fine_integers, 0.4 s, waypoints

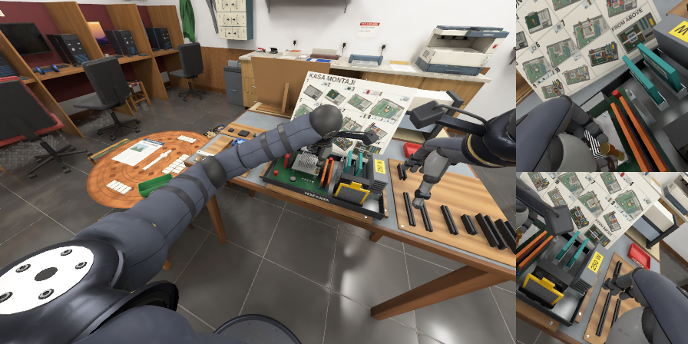R 499 -151 996, 0 0 -100, 100 0 0, 96, tips 15 -12 123, 21 106 124, 4 106 125, -13 107 122, -28 104 102. L 617 46 890, 1 0 -100, -100 -3 -1, 7, tips 16 -32 125, 16 -62 125, 6 -45 70, -10 -41 62, -22 -41 56. Base. Camera 125 36 1262, 66 32 -68, 44 -90 0
49923,-15113,99590,-22215,-22206,5,9600,1498,-1203,12307,2110,10564,12424,396,10632,12533,-1253,10667,12163,-2814,10435,10223,61691,4596,88983,-22470,21907,-72,704,1630,-3162,12482,1558,-6229,12538,641,-4503,7007,-976,-4079,6207,-2177,-4053,5636,0,0,0

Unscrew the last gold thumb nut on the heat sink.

49923,-15111,99591,-22216,-22208,3,9600,1492,-1200,12307,2112,10562,12425,393,10631,12533,-1256,10666,12164,-2816,10434,10224,61682,4588,88987,-22472,21911,-68,269,155,-3552,12490,2794,-5912,12544,637,-4493,7005,-979,-4078,6169,-2143,-4055,5601,-3,2,2
